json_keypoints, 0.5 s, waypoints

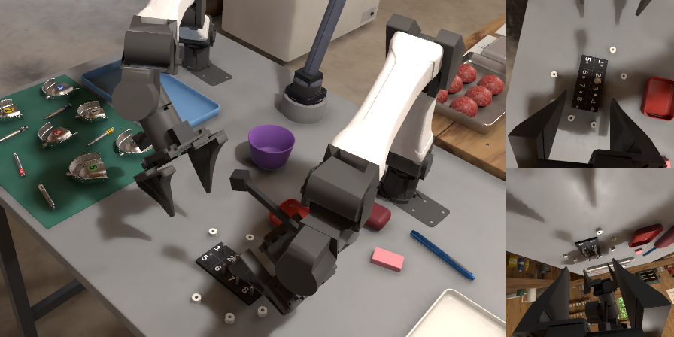R 443 128 85, -6 69 -72, -100 -2 6, 75. L 435 269 64, 8 -43 -90, -100 -7 -5, 75. Camera 881 644 715, -58 -51 -64, -71 70 9
{"right": {"points": [450.0, 45.4, 171.8, 490.1, 129.0, 82.0, 395.3, 127.0, 88.1]}, "left": {"points": [425.5, 321.2, 171.9, 387.3, 265.5, 61.9, 482.0, 272.7, 66.4]}}

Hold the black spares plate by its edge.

{"left": {"points": [427.2, 321.4, 168.3, 389.0, 265.8, 58.3, 483.6, 272.9, 62.9]}}
